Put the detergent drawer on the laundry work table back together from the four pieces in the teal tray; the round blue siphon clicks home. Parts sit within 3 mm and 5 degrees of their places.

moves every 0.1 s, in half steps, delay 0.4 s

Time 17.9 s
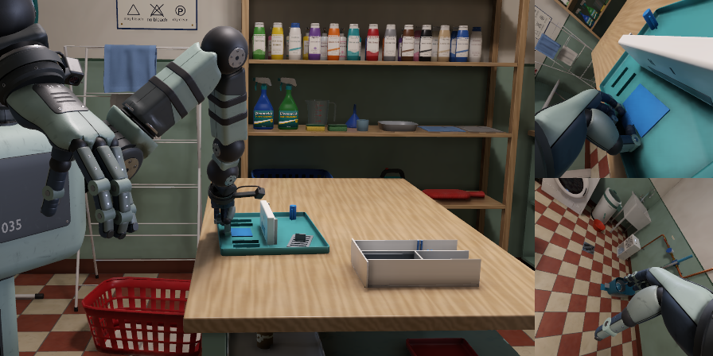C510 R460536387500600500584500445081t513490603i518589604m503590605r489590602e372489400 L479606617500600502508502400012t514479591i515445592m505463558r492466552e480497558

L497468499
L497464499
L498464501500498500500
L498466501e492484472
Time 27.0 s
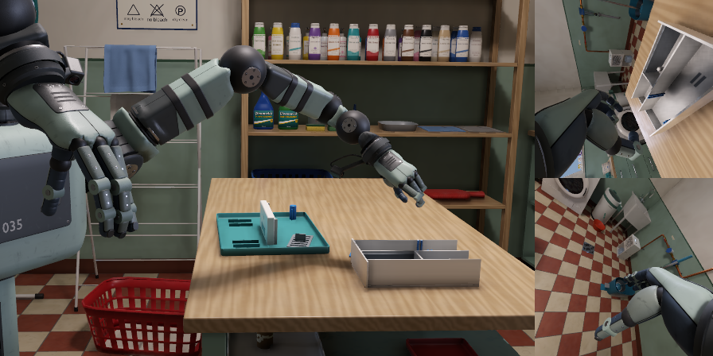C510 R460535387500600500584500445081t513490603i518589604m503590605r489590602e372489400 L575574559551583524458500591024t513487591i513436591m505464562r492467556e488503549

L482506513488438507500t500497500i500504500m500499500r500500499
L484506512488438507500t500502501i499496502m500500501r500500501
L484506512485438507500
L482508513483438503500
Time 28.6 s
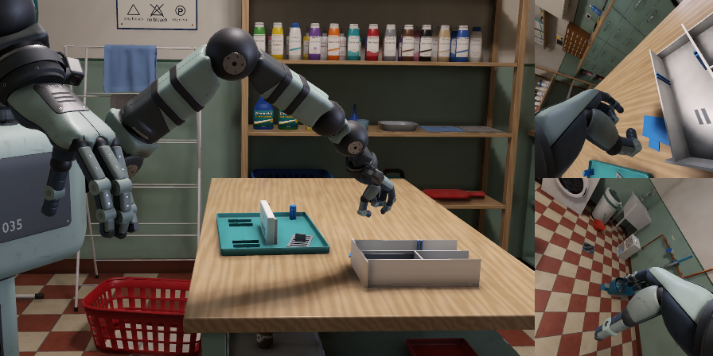C510 R460536387500600500584500445081t513490603i518589604m503590605r489590602e372489400 L558585572491599510427500431020t513483590i514438592m505464562r492466556e485499528

L472536520496460490500
L477532517498474494500
L485524510499488498500
L492512505499496498500
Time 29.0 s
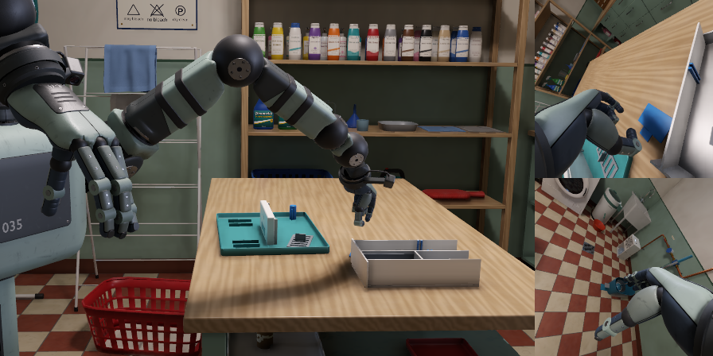C510 R460536387500600500584500445081t513490603i518589604m503590605r489590602e372489400 L553591576497600501464500407020t513483590i514438592m505464562r492466556e488502530

hold
L497498499500500500500
hold
hold
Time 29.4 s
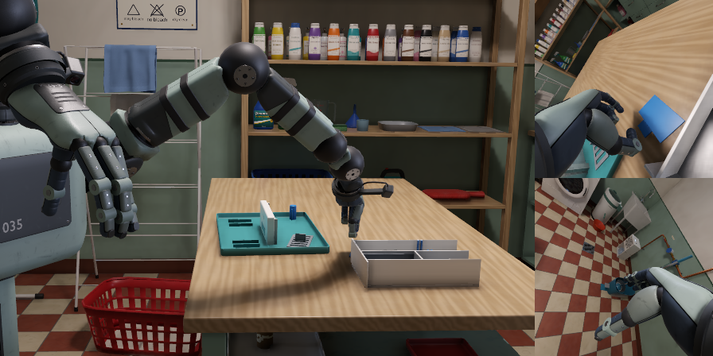C510 R460535387500600500584500445081t513490603i518589604m503590605r489590602e372489400 L550597579500600500476500403020t513483590i514438592m505464562r492466556e490505531

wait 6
L500512496
L500528493
L498536494
L500534496
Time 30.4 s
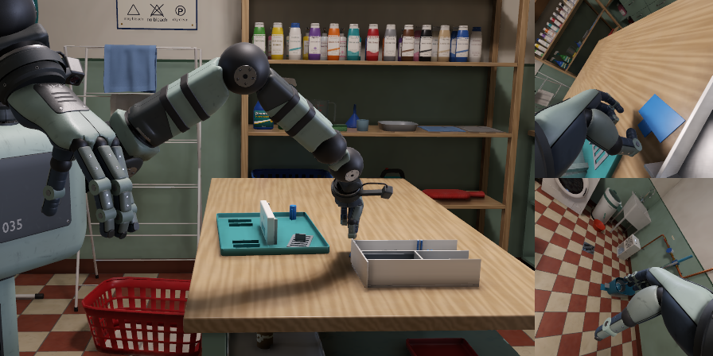C510 R460535387500600500584500445081t513490603i518589604m503590605r489590602e372489400 L550597579500600500476500403020t513483590i514438592m505464562r492466556e490505531

L499528498500502500500
L497522499
L496514500
L498508501
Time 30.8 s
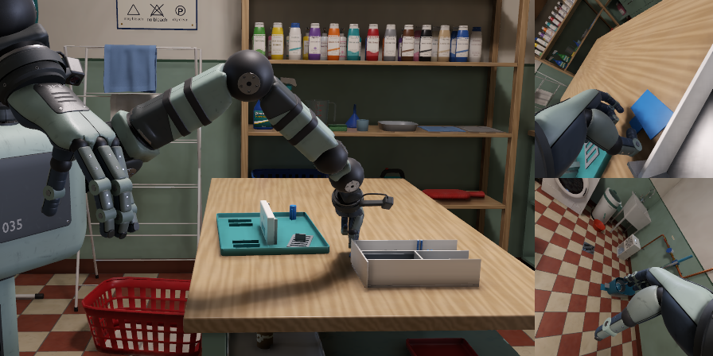C510 R460536387500600500584500445081t513490603i518589604m503590605r489590602e372489400 L550604577500600500476500403020t513483590i514438592m505464562r492466556e493509531

hold
hold
hold
hold
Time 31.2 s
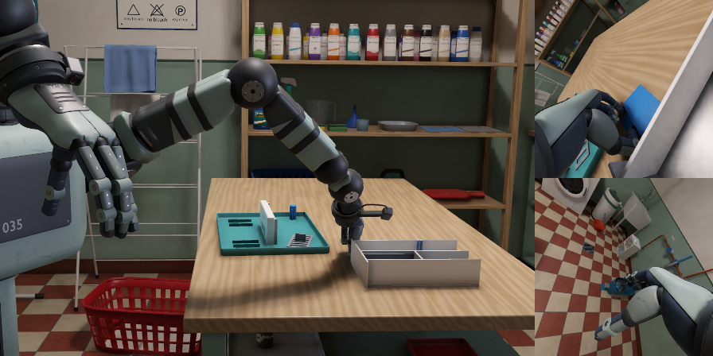C510 R460535387500600500584500445081t513490603i518589604m503590605r489590602e372489400 L550608578500600500476500403020t513483590i514438592m505464562r492466556e494511531

Li500499500
L499500498
hold
L498500501
hold
L498500501
hold
L498502501
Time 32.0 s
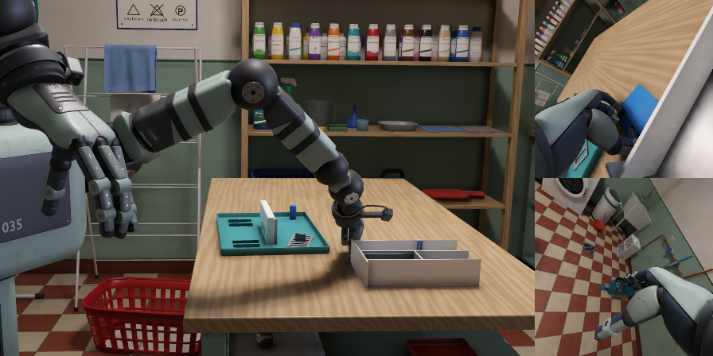C510 R460535387500600500584500445081t513490603i518589604m503590605r489590602e372489400 L550608577500600500476500403020t513484590i514437591m505464562r492466556e494512531

Lt501501500i500500501
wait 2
Lt500496500i500503500
Lt500495500i500505500
hold
Li500504500
L497502499t500498500i500504500
Li500504501
Lt501497500i501504501
